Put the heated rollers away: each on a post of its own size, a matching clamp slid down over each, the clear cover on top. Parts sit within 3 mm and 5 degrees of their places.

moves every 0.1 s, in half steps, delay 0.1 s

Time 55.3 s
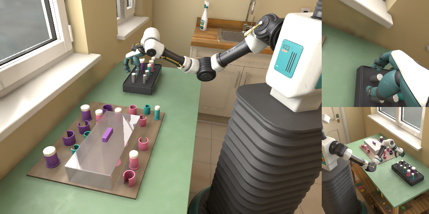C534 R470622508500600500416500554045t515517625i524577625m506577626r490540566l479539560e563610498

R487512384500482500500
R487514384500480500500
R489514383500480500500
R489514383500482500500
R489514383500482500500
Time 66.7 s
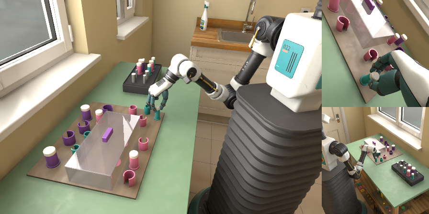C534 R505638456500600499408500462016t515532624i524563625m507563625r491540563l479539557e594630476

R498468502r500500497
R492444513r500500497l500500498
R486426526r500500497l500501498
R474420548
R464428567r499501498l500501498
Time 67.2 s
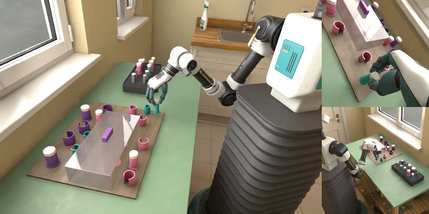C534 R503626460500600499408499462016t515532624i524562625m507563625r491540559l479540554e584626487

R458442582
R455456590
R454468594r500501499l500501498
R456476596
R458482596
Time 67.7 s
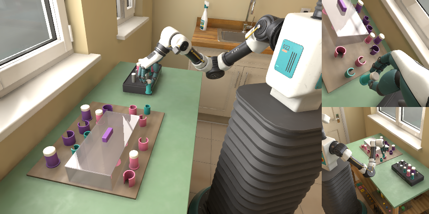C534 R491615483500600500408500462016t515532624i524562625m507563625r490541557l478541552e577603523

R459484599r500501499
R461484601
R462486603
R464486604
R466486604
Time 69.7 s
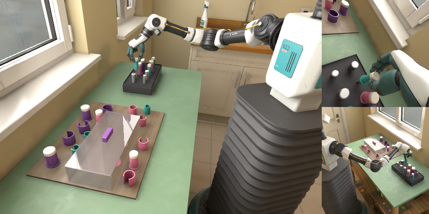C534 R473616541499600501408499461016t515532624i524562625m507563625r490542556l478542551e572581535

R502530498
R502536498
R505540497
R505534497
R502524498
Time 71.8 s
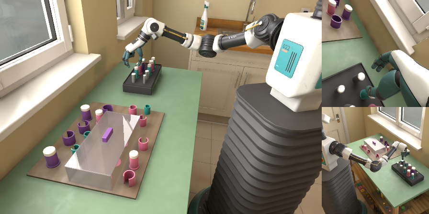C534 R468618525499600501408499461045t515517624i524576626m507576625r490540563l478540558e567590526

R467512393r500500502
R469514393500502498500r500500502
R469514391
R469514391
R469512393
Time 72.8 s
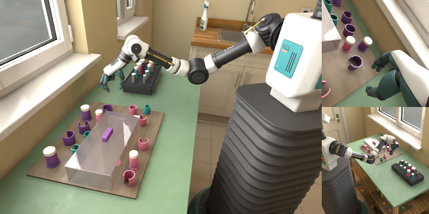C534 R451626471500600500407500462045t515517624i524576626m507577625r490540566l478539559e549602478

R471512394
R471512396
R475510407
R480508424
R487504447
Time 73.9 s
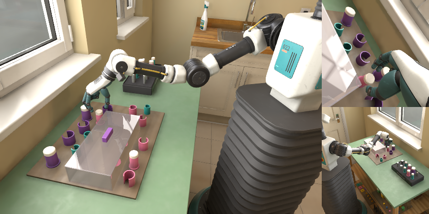C534 R442631442500600501407500462045t515517624i524576626m507577625r490540566l478539559e543593456

R502528500
R502534500t500505500i500494500m500495500
R502524500t500504500i500494500m500495500
R504512499t500504500i500494500m500495500
R504502499t500504500i499493500m500495500
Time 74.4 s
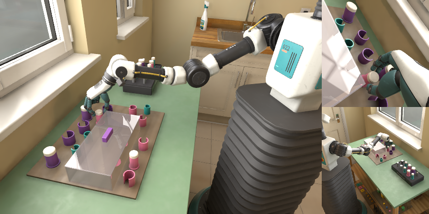C534 R442637442500600500407500462031t515523625i524568626m507569625r490540566l478539559e543593457

Rt500505500i499493500m500495500
Rt499500500i500498500m500495500
Rt500502500i500497499m500499500
Rt501507498i499495498m499498498
Rt501513497i499494498m499497498r500500497l501500497
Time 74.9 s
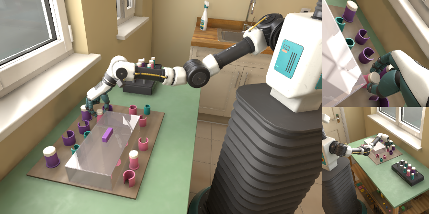C534 R442638442500600500407500462025t515524625i524563626m507565625r490540566l478539559e543593457

R502494500t501511498
R502484500t501510498m500497499r500500497
R504466501r500500497l501500498
R507438509500504502500r500500497l500500498
R509416522500506500500
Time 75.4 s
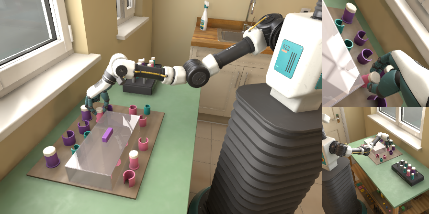C534 R442632443500600500407500463024t515525625i524563626m506565625r490540561l479539555e543594457

R515410545500514500500r500500497l500500498
R521418568500520500500t501511497i499494498m500496499l500501498
R528442590500526500500t501512497i499493498r500501498l500501498
R530460600500528498500t501513497m500495498l500501498
R531476607500530498500i499492498r499501499
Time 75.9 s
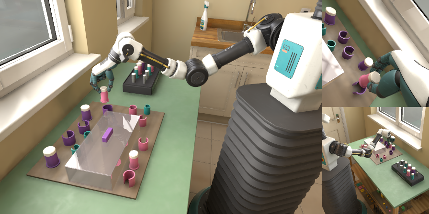C534 R447615462500600499402500480023t515526624i524563626m506565625r491540558l479540552e545597467

R531480607500530500500r499501499l500501499
R533482607502530500500t501510498i499493498m500496499
R533482609502532500500t501509498i499494498m500497499r500501499
R533484609500532498500r500502499
R531484607500530498500
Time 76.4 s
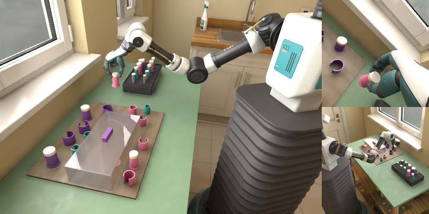C534 R455612489500600500400500508024t515525624i525563626m506565625r490542557l478541551e550601486

R533484609500530500500
R533482607500532500500
R533482609500532500500
R531482607500532500500
R533482609502532500500
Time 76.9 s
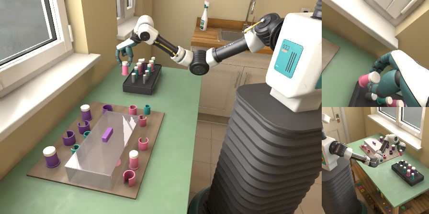C534 R462608518500600499406500535024t515525624i525563625m506565625r490543556l478541551e556598506

R533484607502530498500
R533484609502530498500
R531482607500532500500
R531484607500532500500
R533482607502530500500
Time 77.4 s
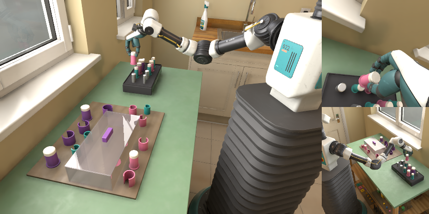C534 R470605546500600500419500559024t515525624i525563625m506565625r490543556l478541551e563590523

R533486609502530500500
R533490607500532500500
R533498607500532500500
R532504603502530500500t502510498i498494499
R528520588502526500500t502511498m500496499
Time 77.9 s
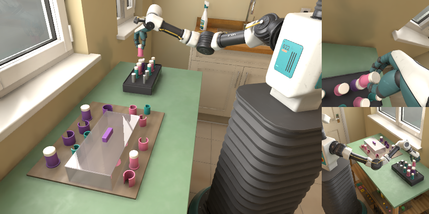C534 R478605574500600500438501579024t515525624i524563626m506565625r490543556l478541551e566582531

R521530566502520500500t502513497i498493498
R514534537502512500500t502513497i499492497
R508524513m500495498
R504512501
hold
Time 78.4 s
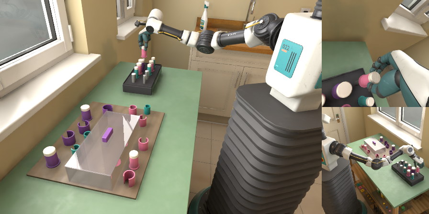C534 R480612584500600500446500584023t516525624i524563625m506564625r490543556l478541551e567582531

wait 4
R505496497
hold
hold
hold
R501502496498500502500
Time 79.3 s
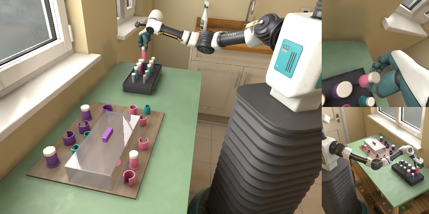C534 R480612583500600500446500584023t516525624i524563625m506564625r490543556l478541551e567583531

R501508496
R501514496
R503518496
R505524497
R504530499
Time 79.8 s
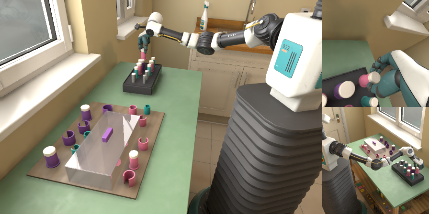C534 R480617583500600499446500584023t516525624i524563625m506564625r490543556l478541551e567584530

R504536499
R503540496
R503534496
R503524496
R505510497
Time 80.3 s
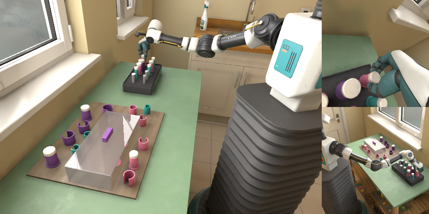C534 R480626583500600499446500584023t516525624i524563625m506564625r490543556l478541551e567587528

R505502497
hold
hold
R503496496500498500500t500507498i499496499m500498499
R503496496500496500500t500499500i500499500m500499500
R503492496500500500500t500498500i500502500m500502500
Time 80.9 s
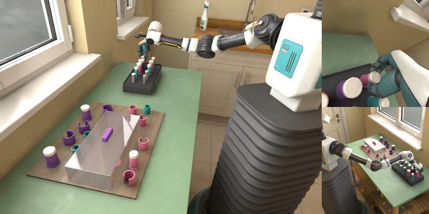C534 R480627583500600499445501584025t515525624i524563626m507565625r490543556l478541551e567588528

R505486497t501496500i500504500m500504500
R503474496t501490500i500513500m500511500r500499502l500499501
R503460494t500489500i500516500m500516500r500498504l500499504
R504448476500498500500t499492500m500511500r500499503l500499503
R504446452500494500500t499497500i499505500r500499506l501499505
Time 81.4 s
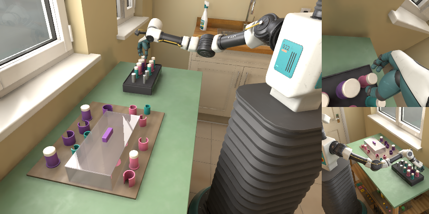C534 R480621581500600499446500584052t515514624i524580626m507581625r490541560l478540554e568586530

R504468428500488500500l501499504
R502492415500486500500m500499500r500499505l501499504
R502504429500488498500r500500502
R500504451500492500500r500500502
R500502476l500500501
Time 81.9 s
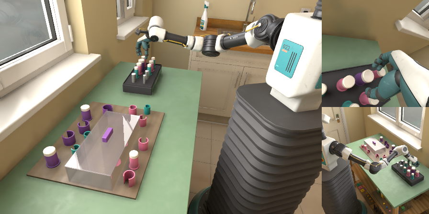C534 R480618565500600500438500578053t515513624i523580626m507580625r490540565l479539559e574588532

R502500490498498500500
R502496498
hold
hold
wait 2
B502502506
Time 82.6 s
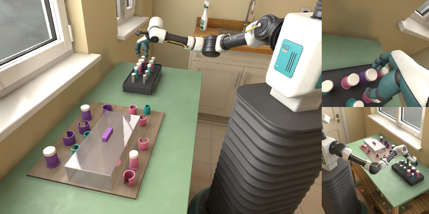C534 R479618564500600499437501578053t515513624i523580626m507580625r490540566l479539560e574588532

B504506516
B507510528
B511514540
B513517550
B515520559
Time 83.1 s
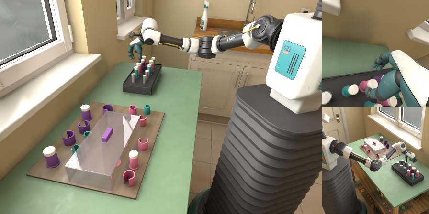C534 R465618544500600499430500571053t515513624i523580626m507580625r490540566l479539560e559588518

B517523566
B518525572
B519527577
B520528579
B520528579
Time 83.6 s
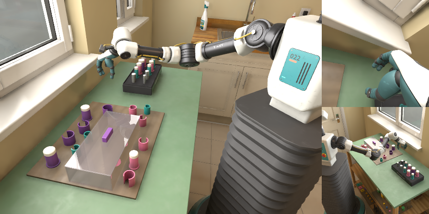C534 R436618482500600500414501551053t515513624i523580626m507580625r490540566l479539560e533588481

B519527578
B518526573
B517524567
B515521560
B513517552
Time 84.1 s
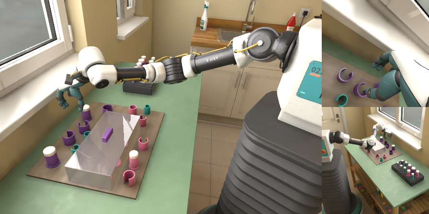C534 R423618411501600500403501526053t515513624i523580626m507580625r490540566l479539560e518588438

B511514542
B508510530
B505507519
hold
hold
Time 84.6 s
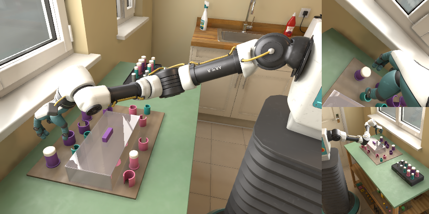C534 R424618379501600500401501514053t515513624i523580626m507580625r490540566l479539560e515588421

hold
hold
hold
hold
hold
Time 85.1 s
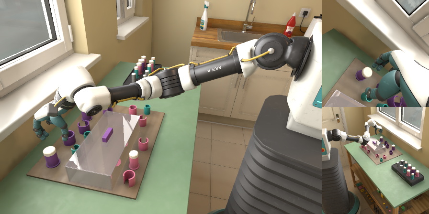C534 R424618380501600500401501514053t515513624i523580626m507580625r490540566l479539560e515588421

hold
R502498502
R493508503
R485522506
R470542509
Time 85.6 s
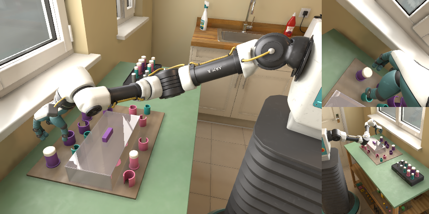C534 R423621380501600500401501514053t515513624i523580626m507580625r490540566l479539560e515589419

R461552514500498502500
R468548511
R480530509
R491512505
hold
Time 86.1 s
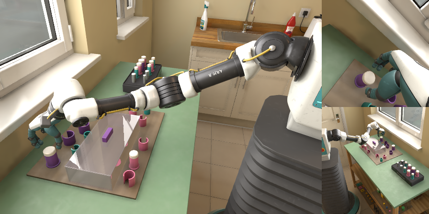C534 R415631383500600500401501513053t515513624i523580626m507580625r490540566l479539560e515592410

hold
hold
R504512501t500505500i500495500m500495500
R504526499502500500500
R504532499t500505500i500494500m500495500
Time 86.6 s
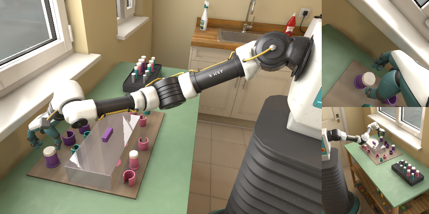C534 R415634383500600500401500513046t515516624i523577626m507576625r490540566l479539560e515593409

R504522499t500504500i500494500m500495500
R506512501t500504500i500493500m500495500
Rt500504500i500493500m500495500
Rt500504500i500493499m500495500
Rt500500499i500498499m500495500
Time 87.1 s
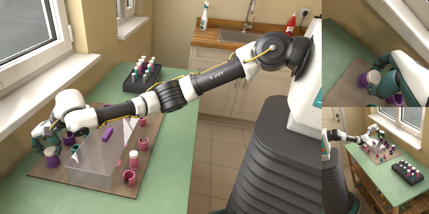C534 R415638382500600500401500513035t515520625i524569626m507570625r490540566l479539560e516594408

Rt500503499i500497499m500499499
Rt501508499i500496499m500499499r500500499l500500499
Rt501513498i499494499m500498499r500500497l501500497
R502492500m500496499
R502478500i499493499r500500497l501501497
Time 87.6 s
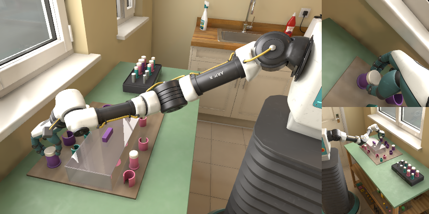C534 R415638383500600500401500513032t515521624i524568626m507569625r490540564l479539558e516594408

R502456500500498502500r500500497l501500497
R502422500500496502500l500500498
R502394498500494500500r500500497l500500498
R502380498500492500500t502512498i499492498m499495498l500500498
R502390498500492500500r500501497l500501498
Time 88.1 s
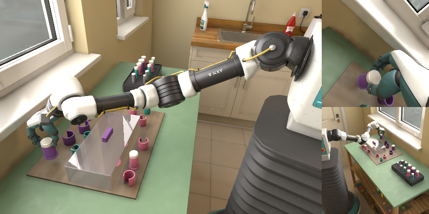C534 R415621382499600500401499510032t515521624i524568626m507569625r490540560l479539554e513588412

R504418499r500501497l500501498
R504448499m500496499
R502472500500498498500
Rr499501499l500501499
R504496501
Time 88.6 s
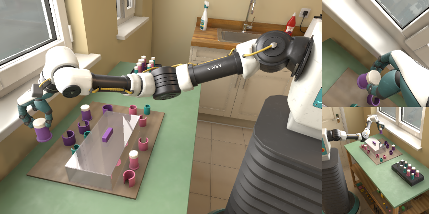C534 R414606382500600501400500506032t515521624i524567626m506568625r490541557l479540552e510583411

hold
Rr500501499
B499500497
B498500489
B495500478
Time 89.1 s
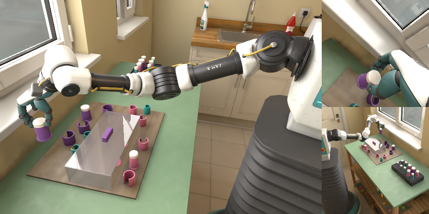C534 R415607383500600501400500507032t515521624i524567626m506568625r490543556l478541551e511583413

B493501466
B490501455
R508494503498500502500 B488501446
R506494501 B486502437
B485502430
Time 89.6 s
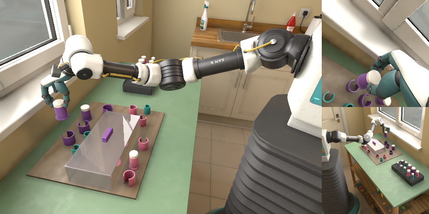C534 R421607421500600500403500523032t515521624i524567626m506568625r490543556l478541551e522583438

B484502426
B483502422
B483502422
B483502422
R504496499 B484502424
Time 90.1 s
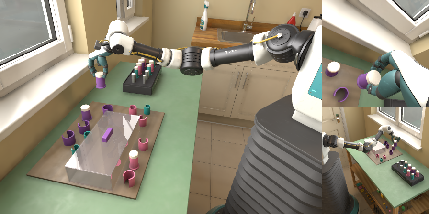C534 R446607483500600500413500549032t515521624i524567626m506568625r490543556l478541551e548583472

B485502430
B486502437
B488502444
B490501455
B493500465
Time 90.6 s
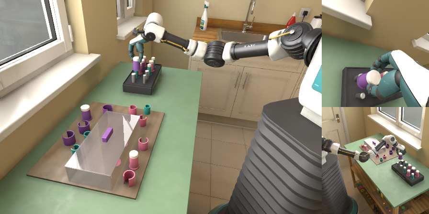C534 R481606529499600500427500568032t515521624i524567626m506568625r490543556l478541551e575583492

B495500476
B498500489
hold
hold
hold
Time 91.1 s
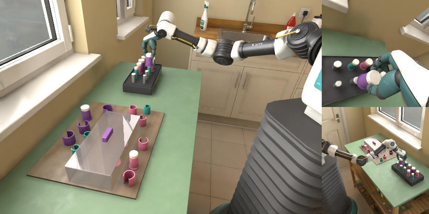C534 R490607539500600500431500572032t515521624i524567626m506568625r490543556l478541551e581583496

hold
hold
R501506496500496500500
R495518493500492500500
R491524492500490500500
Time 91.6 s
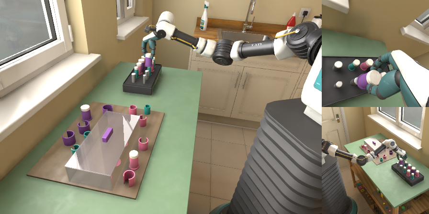C534 R490608539500600500430500571032t515521624i524567626m506568625r490543556l478541551e580584495

R493522495500492500500
R497516495500494500500i498491498
R503514496
R504514499
R504518499
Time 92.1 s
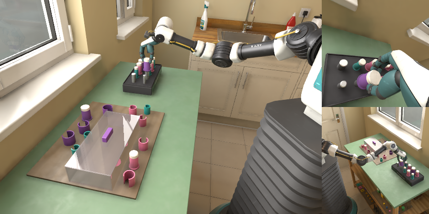C534 R488614538500600500426500567032t515521624i524567626m506568625r490543556l478541551e580585494

R504522499
R504528499
R502536498
R505540497
R503532496
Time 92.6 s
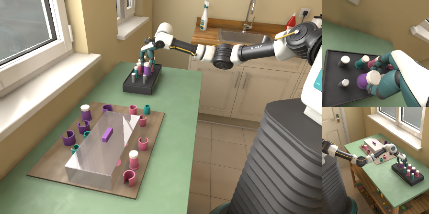C534 R488622538500600500426500567032t515521624i524567626m506568625r490543556l478541551e581588492

R504524499
R504510499
hold
hold
hold
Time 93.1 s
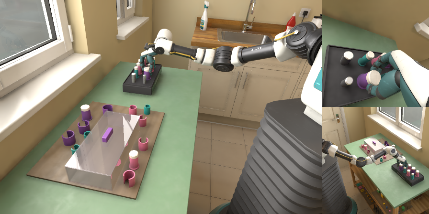C534 R488627538500600500426500567032t515521624i524567626m506568625r490543556l478541551e581590492

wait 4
R504496499500498502500t500506499i499496499m500499500
R504494499500496502500t499500500i500499500m500499500
R504492499500500500500t500498500i500502500m500502500
R504488499t500496500i500504500m500504500
R505476497t500494500i500511499m500508500r500499502l500499501
R503462492t500496500i500509499r500497503l501497503
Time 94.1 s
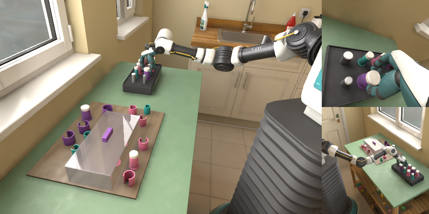C534 R488626538500600500426500567038t515518624i524571626m506571625r490543556l478541551e582589493

R504446478502494500500t500499500i500505499r500498506l501498505
R503436456500486500500t500501500r500499504
R502452425500474500500t500502500i500499500r500500503l500500502
R502476403500466500500r500500502l500500502
R503496387500460500500r500500502
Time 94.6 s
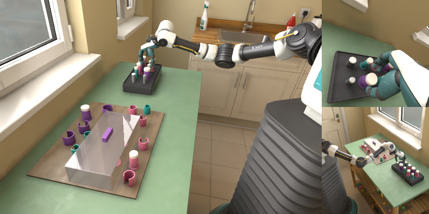C534 R488615527500600501418499557046t515516624i524578625m506577625r490540562l478539556e586588497

R501502385498460500500r500500502
R501506385498460500500r500500502l501500502
R501508385498458500500r500500502
R501508383498458500500r500500502
R499508382498458500500l500500501
